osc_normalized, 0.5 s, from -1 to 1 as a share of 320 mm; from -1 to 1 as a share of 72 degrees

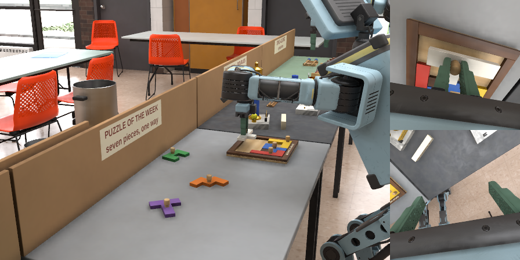R 489 -342 368, 0 0 -100, 0 -100 0, 110. L 512 179 80, -1 0 -100, 39 -92 0, 16. Base. Camera -572 1619 661, 65 -69 -31, -73 -68 -1

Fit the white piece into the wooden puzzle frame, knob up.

[0.000, 0.000, 0.000, 0.000, 0.000, 0.000, -1.00, 0.003, -0.002, -0.009, 0.000, 0.000, 0.000, 1.00, 0.000, 0.000, 0.000]
